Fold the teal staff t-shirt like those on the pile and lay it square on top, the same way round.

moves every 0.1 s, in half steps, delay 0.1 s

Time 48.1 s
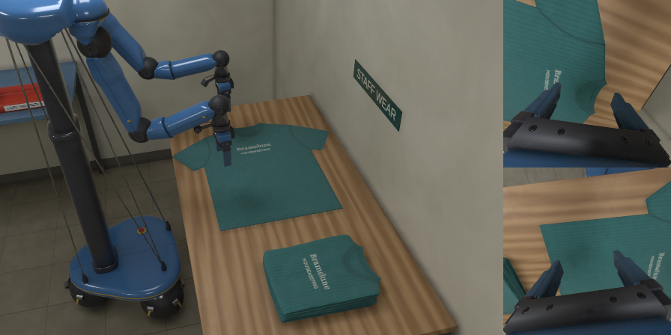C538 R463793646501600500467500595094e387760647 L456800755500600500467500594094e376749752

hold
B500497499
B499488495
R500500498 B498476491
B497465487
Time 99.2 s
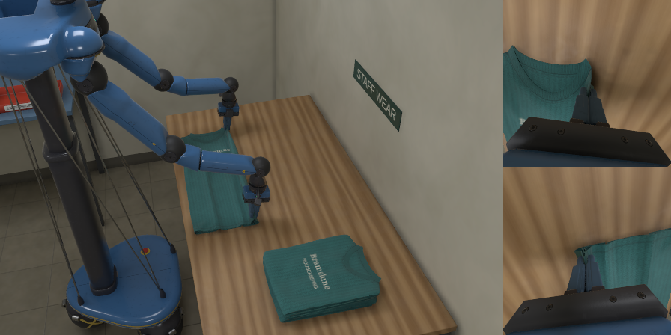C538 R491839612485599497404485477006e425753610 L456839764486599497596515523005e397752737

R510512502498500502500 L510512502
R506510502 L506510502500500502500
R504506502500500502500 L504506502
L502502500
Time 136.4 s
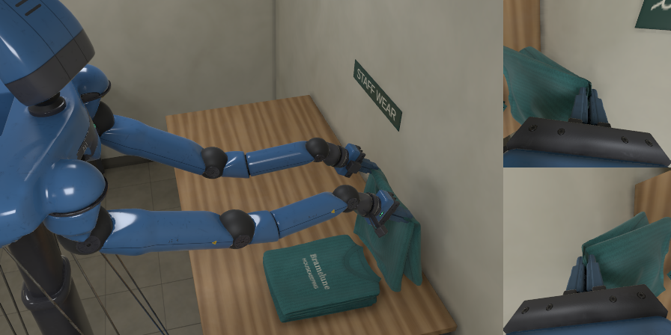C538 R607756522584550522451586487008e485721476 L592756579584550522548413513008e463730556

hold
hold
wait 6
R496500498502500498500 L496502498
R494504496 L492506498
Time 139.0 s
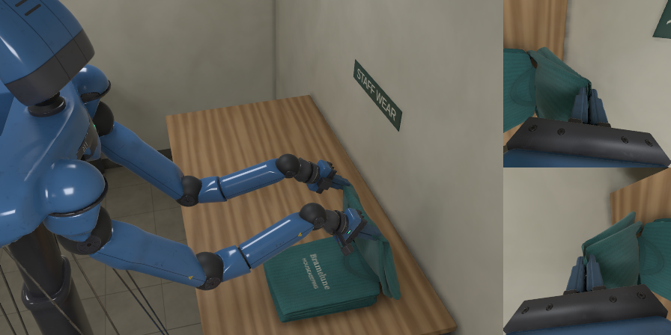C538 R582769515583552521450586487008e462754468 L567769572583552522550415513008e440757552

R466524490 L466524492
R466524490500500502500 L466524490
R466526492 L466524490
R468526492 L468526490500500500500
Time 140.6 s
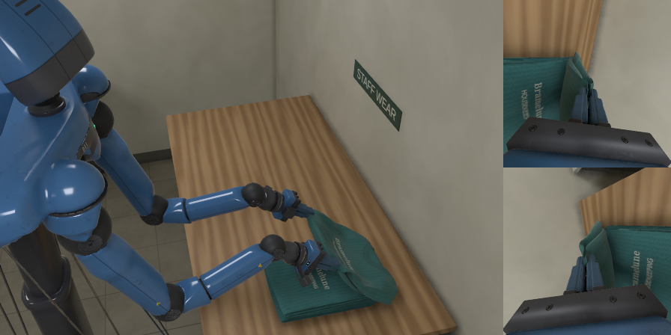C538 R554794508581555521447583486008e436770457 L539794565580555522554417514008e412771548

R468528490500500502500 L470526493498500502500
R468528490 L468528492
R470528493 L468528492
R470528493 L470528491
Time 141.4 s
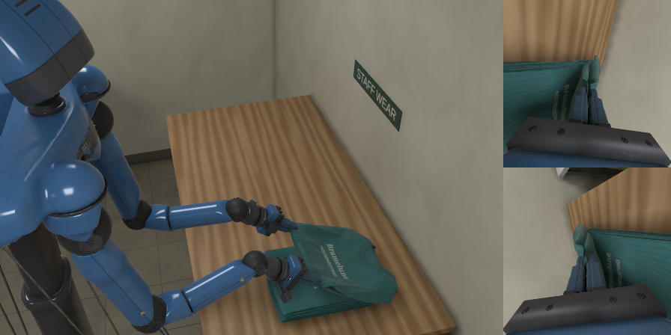C538 R542806505580557521445582486008e426773452 L527806561580557520555418515008e400774547

R470528493500500502500 L470528493
R470530491 L468530492500500502500
R470528491 L470530493
R470528493 L470528491
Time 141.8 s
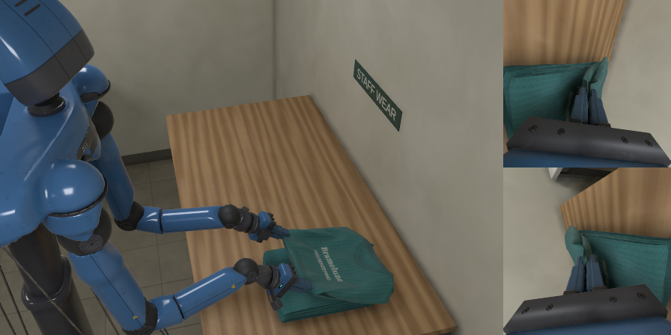C538 R535813503579557521444582486008e421774449 L520813560579558520556418514008e393775547

R470528493 L470528491
R472526493500500502500 L472526493
R474524495 L474524495500500502500
R476522495 L476522495
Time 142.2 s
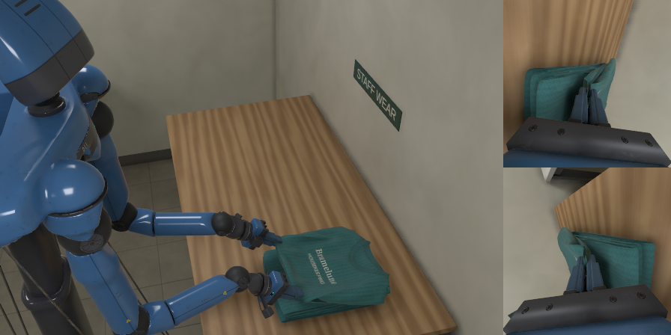C538 R529819502579558521444582486008e416775446 L514819558579558520556418514008e388775547

R480520495 L480520495
R482518495 L482518495
R484514495 L486514495
R488510497 L488510495
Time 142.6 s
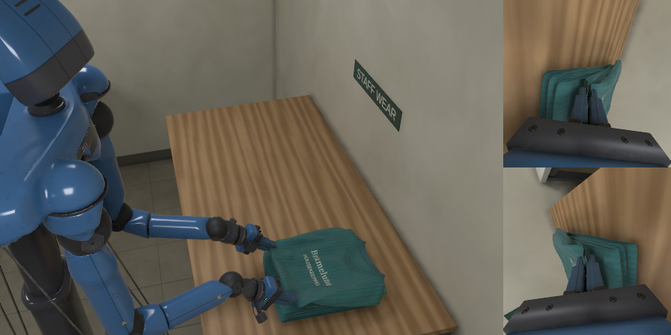C538 R524824501579558521444581486008e412775444 L509824557579558520557419515008e384775547

R492508498 L490508498
R494506498 L492506498
R496504498 L496504500
hold
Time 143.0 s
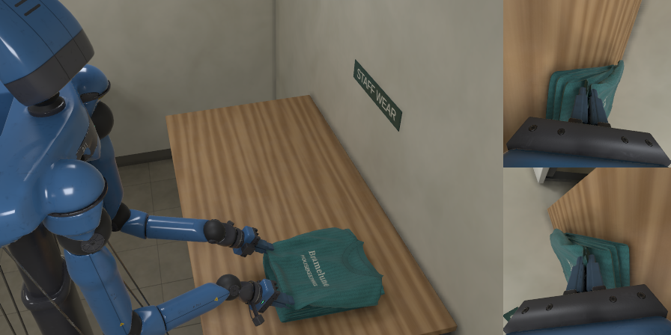C538 R522826500579558521444581486008e411775443 L507826556579558520557419515008e382775547

hold
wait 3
L500498498
hold
hold
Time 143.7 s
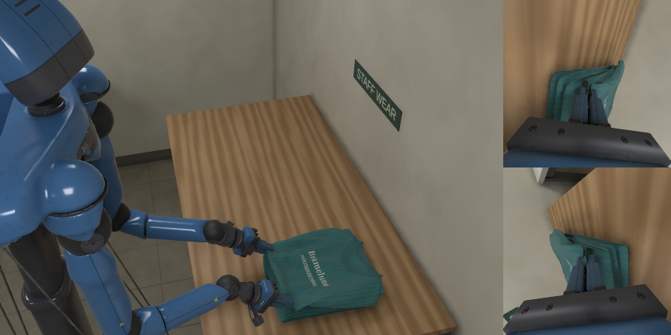C538 R522826500579558521444581486008e411775443 L507826556579558520557419515008e383775547

hold
hold
R502494500500500502500 L504494500500498502500
R506488500 L508490502
R512484503498500502500 L512486503
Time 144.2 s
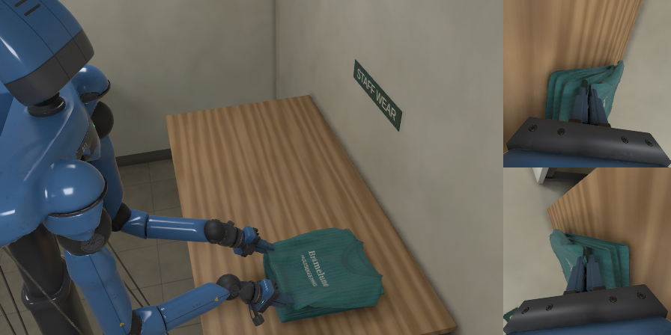C538 R523825500578559521443581485008e412775444 L508825556578559521557419515007e384775547

R516482505 L514482505
R520476505 L520476507
R524470507 L524472507
R528466507 L528466507
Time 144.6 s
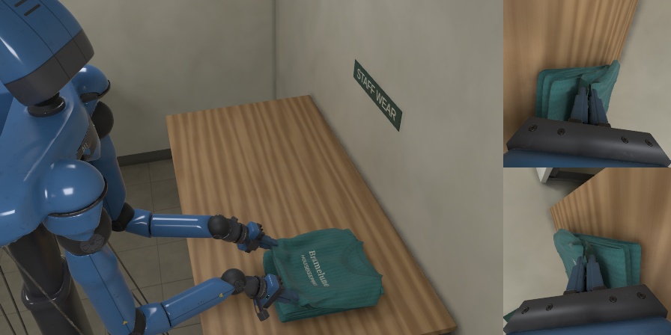C538 R527820501578559520443580485008e415775446 L512820558578559521557419515007e387775547

R532464508 L532464508
R534460508 L536460508500500502500
R536460510500500502500 L536460510
R536458510 L536458510
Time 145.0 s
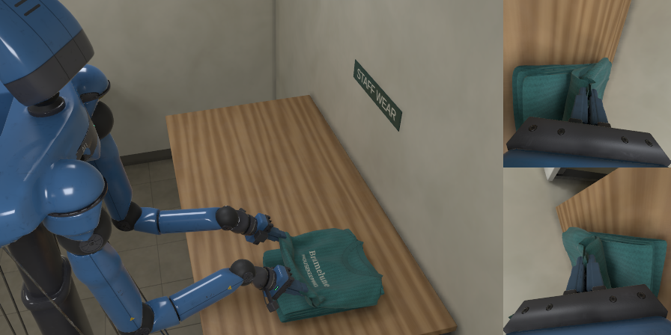C538 R533812503578560520442580485008e419775448 L519812559577560521558420515007e392775547

R536458510 L536458510
R536458510 L538458510
R536460510 L536460510
R538460510 L536460510
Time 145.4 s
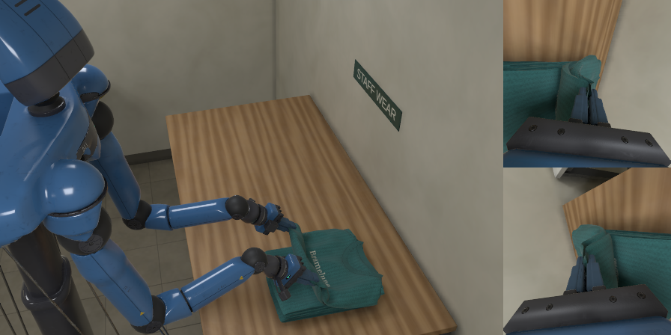C538 R542803505577560520442580484008e426773452 L527803561577560521558420515007e401774547

R538460510 L538460510
R538460510 L538460510500500502500
R536462508500502502500 L538460510
R536460510 L538460510
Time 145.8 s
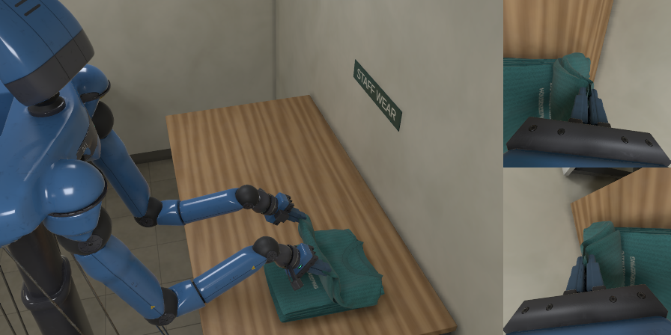C538 R550794507577560520442580484008e435771456 L535794563577561521559420516007e410772548

R538460510 L536462510
R538460510 L538462510
R538462510 L538462510
R540462510 L538460510500502500500
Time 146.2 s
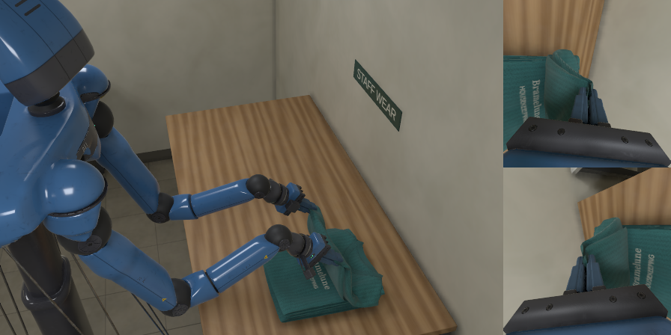C538 R560785510577561520441579485008e445765461 L545785566577561521559421516007e422767549

R540462510 L538460510
R538460510500500502500 L540460510500500502500
R538460510 L538462510
R538460510 L538462510
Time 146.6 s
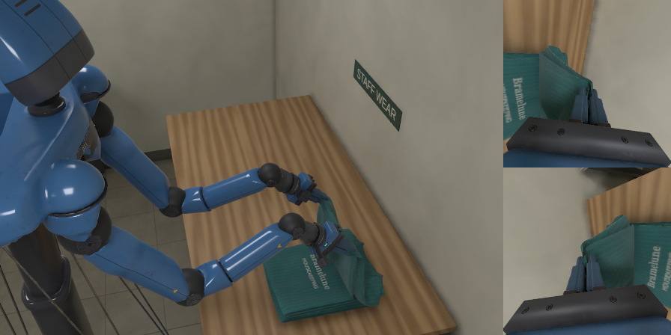C538 R567777512576562520440579485008e452761464 L553777568576562520560421515007e430764550

R538460510 L538460510
R538460510 L538460510498500500500
R538462510500500502500 L538460510498500502500
R538462510 L537460512
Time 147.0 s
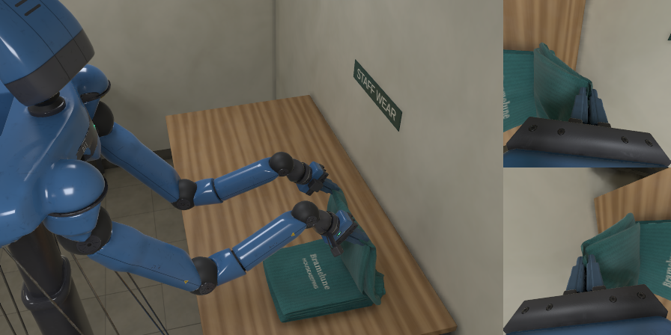C538 R576769514576562519440578485008e461754468 L562769570576562520560422516007e440757551

R538460510500500502500 L537460512500500502500
R538460510500500502500 L538462510
R537460512500500502500 L538460508500500502500
R535460514500500502500 L538460506500500502500
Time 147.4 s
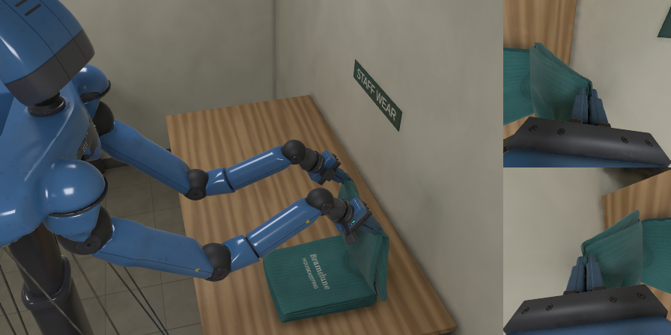C538 R586760517575564519438577484008e472742472 L572760573575564520561423516007e452746553

R533460516500500502500 L538460504500500502500
R533462518 L536462502
R531462518 L534462500
R525466517 L530466497
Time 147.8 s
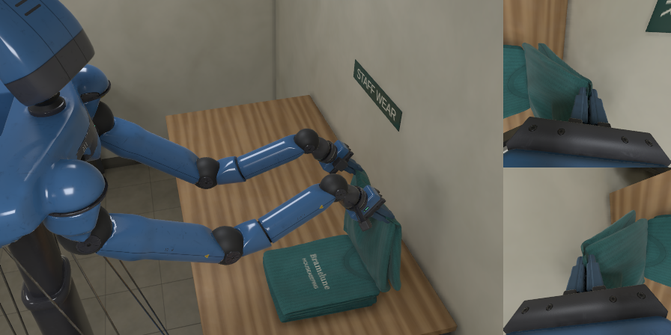C538 R594751520574565519437576484008e480731475 L580751573574564520562423517007e460736554

R521470519 L528470495
R517476519 L524476493
R513478517 L518480493
R507484514 L514484491
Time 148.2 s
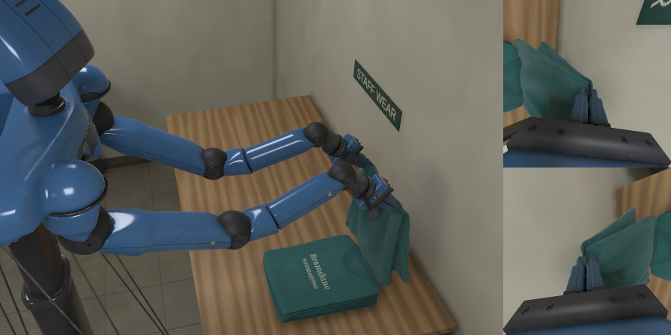C538 R598747524574565519437576484008e483723478 L585747572574564520562423517007e464729554

R503488514 L511486488
R499494514 L507494488
R497496514 L505496488
R495498512 L503498486
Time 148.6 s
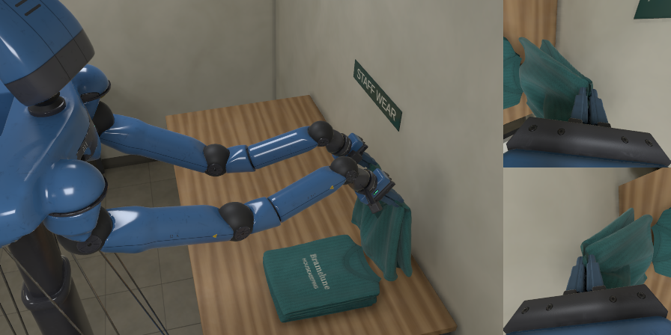C538 R599745527574565519437576484008e485718480 L588745570574564520562423517007e466725553

R495498512 L501500488
R496500510 L500500490
R496498508 L500498490
R496498506 L500498492
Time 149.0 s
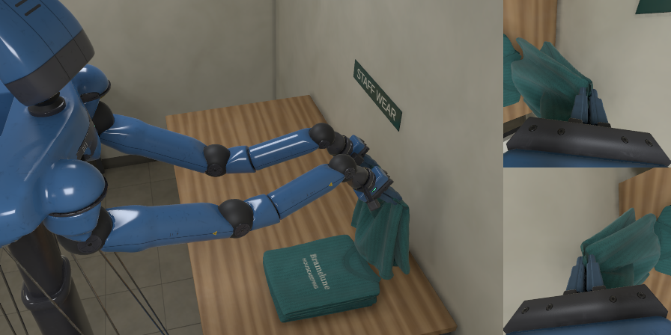C538 R598745530574565519438576484008e484717481 L588745567574564520562423517007e467724552

R498498506 L500498494
R498498504 L500498496
L500498496
R498498502
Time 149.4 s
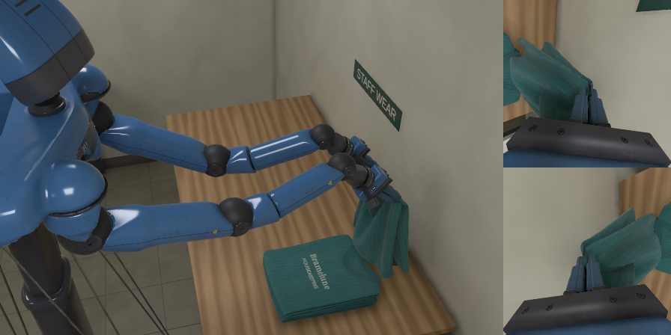C538 R598745531574564519438576484008e484716482 L589745566574564520562423517007e467724551

hold
hold
hold
L498498500
hold
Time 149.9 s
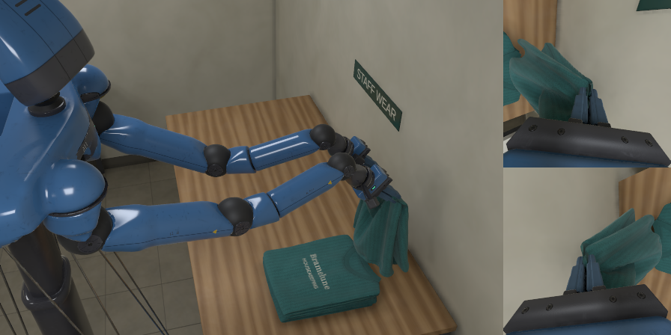C538 R598745531574564519438576484008e484716482 L589745566574564520562423517007e467724551

hold
hold
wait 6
R502502500502498498500 L502500500500502498500
R504504502 L506502498498504496500
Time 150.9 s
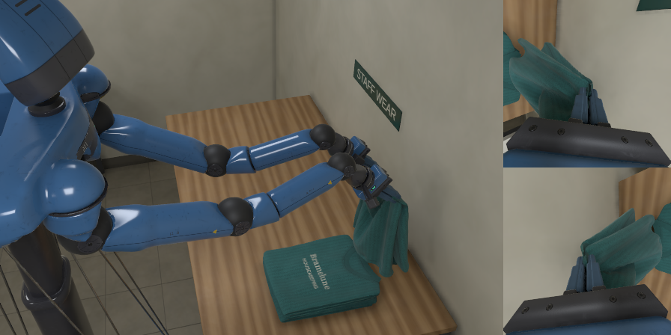C538 R598745531574564520438577484008e484716482 L589745566574564520562423516007e467724551

R508506504504496496500 L508506498498506494500
R510508506506496494500 L510508500498506494500
R512512507506494492500 L512512501496506492500
R512514507508494492500 L514514499498506490500
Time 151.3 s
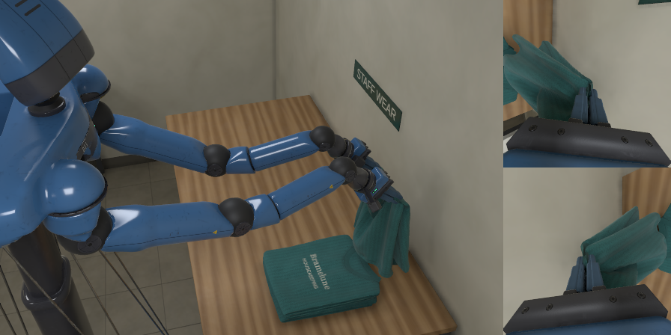C538 R600747532575562523440579484008e485716481 L591746566577562516560421515007e467724552

R508518506508494490500 L510520496499506488500
R506524506508492490500 L508522496499506488500
R502530504506492490500 L504528496499508488500
R498532502506494490500 L500532496499508488500
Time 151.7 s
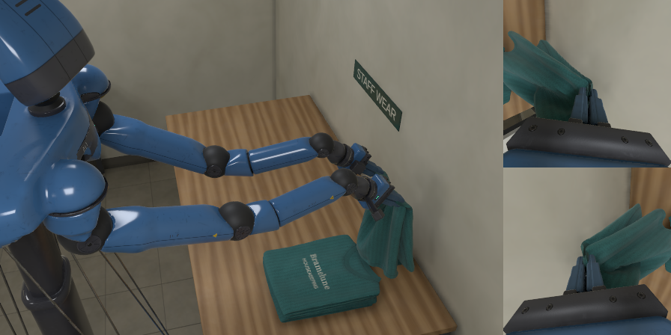C538 R602751533578555531446583486008e485718480 L593751566582555511554417514008e466727553

R492532500506496492500 L492534496498504490500
R484528497 L484526495
R474522493 L472522491
R464516490 L465516488
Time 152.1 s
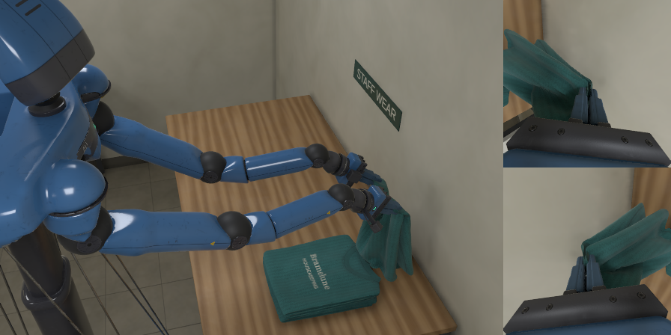C538 R601759533579550535451586487008e482725478 L592758565586550508549414513007e462733553

R461512488 L462514490
R462510490500500500500 L462510490
R462512492 L463510488500500502500
R464512492500500502500 L464512490
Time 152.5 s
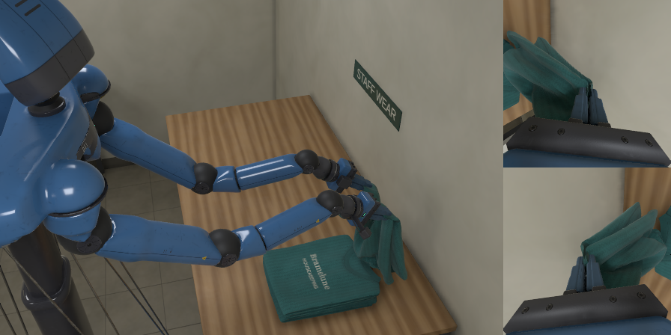C538 R593762531579550535451586487008e475738475 L584762563586550508549414513007e455743552

R466514490 L466514490500502502500
R466516490 L466516490
R466518490500500500500 L466518490
R466518492 L466518490500500500500
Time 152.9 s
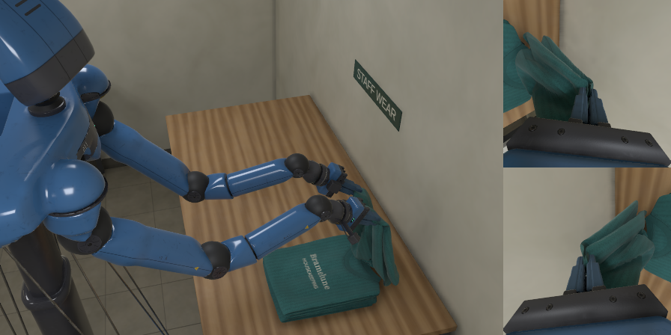C538 R585765529578551535450585487008e468746472 L577765560585552507551415513007e448750551

R466520492 L466520492
R468520490500500502500 L468522492
R468520490 L468522492500500502500
R468522492 L468522492
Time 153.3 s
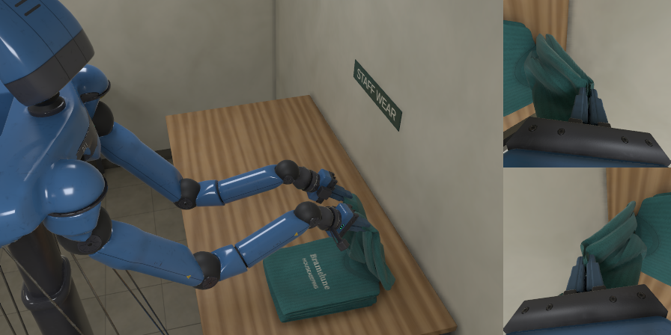C538 R578770527578552535449585486008e462753470 L569770559585552507551415513007e441756550

R470524493 L470522491
R470522493 L470522491
R468522492 L468522492500500500500
R468522492500500502500 L468522492
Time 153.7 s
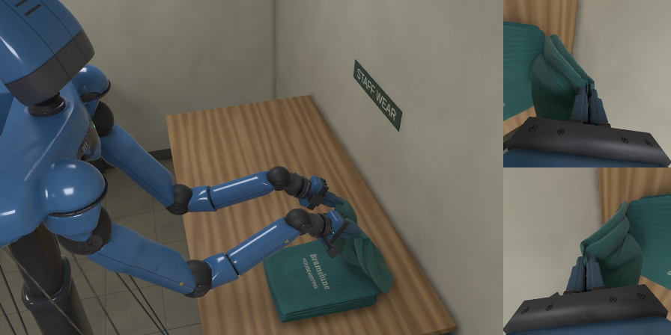C538 R571775526578552535449585486008e456758467 L563775557585553507552415513007e435761549

R470524493 L470524493500500502500
R472524493 L472524493
R472524493 L472524491
R470524491500500502500 L472524491498500500500
